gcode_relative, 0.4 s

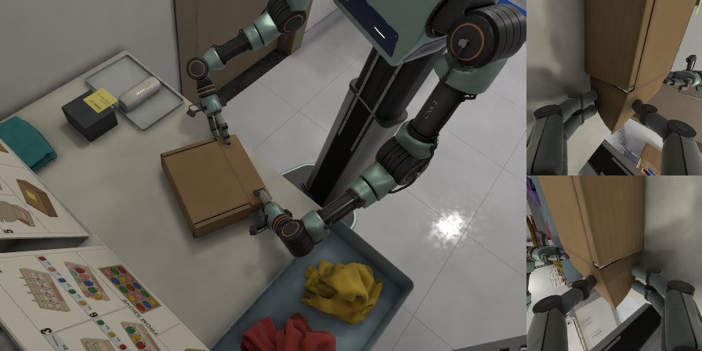R 383 -125 53, -2 80 -59, -5 -59 -80, 48, tips 0 -33 145, 12 32 147, -12 32 147. L 388 122 53, -6 -77 -63, 2 -63 77, 48, tips 0 33 145, 12 -32 146, -12 -32 147. Base. Camera 738 513 1080, -34 -39 -86, -87 48 12

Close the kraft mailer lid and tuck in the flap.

T1 G91 G1 X0.5 Y0.4 Z3.8 A0.0 B0.0 C0.0 S32.2
T2 G91 G1 X0.5 Y0.0 Z3.9 A0.0 B0.0 C0.0 S31.9
